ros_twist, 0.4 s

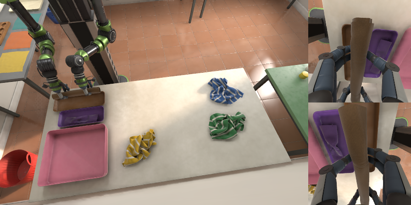R 450 -112 177, 0 0 -100, -100 -1 0, 27, tips 0 -22 144, 12 22 146, -12 22 146. L 448 49 178, 1 0 -100, 100 1 1, 25, tips 0 20 144, 12 -22 146, -12 -22 146. Base. Camera 1037 432 1057, -44 5 -90, 15 99 -1

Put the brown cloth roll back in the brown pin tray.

right_twist: {linear: {x: 0.000, y: 0.001, z: 0.000}, angular: {x: 0.00, y: 0.00, z: 0.00}}
right_gripper: {position: 0.012}
right_thumb: {thumb_x: 0.000, thumb_y: 0.000, thumb_z: 0.000}
right_index: {index_x: 0.000, index_y: 0.000, index_z: 0.000}
right_middle: {middle_x: 0.000, middle_y: 0.000, middle_z: 0.000}
left_twist: {linear: {x: 0.000, y: 0.001, z: 0.000}, angular: {x: 0.00, y: 0.00, z: 0.00}}
left_gripper: {position: 0.010}
left_thumb: {thumb_x: 0.000, thumb_y: 0.000, thumb_z: 0.000}
left_index: {index_x: 0.000, index_y: 0.000, index_z: 0.000}
left_middle: {middle_x: 0.000, middle_y: 0.000, middle_z: 0.000}
cmd_vel: {linear: {x: 0.000, y: -0.032}, angular: {z: -0.002}}
